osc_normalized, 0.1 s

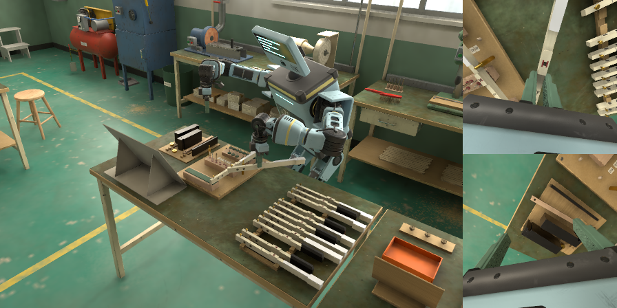R 490 -288 224, 0 0 -100, 35 94 0, 110. L 478 287 159, -1 0 -100, 22 98 0, 12. Base. Camera 1233 1490 1032, -39 -77 -50, -89 45 1

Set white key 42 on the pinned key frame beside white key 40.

[0.000, 0.000, 0.000, 0.000, 0.000, 0.000, -1.00, 0.087, -0.172, -0.001, 0.001, -0.004, 0.161, 1.00, 0.000, 0.000, 0.000]
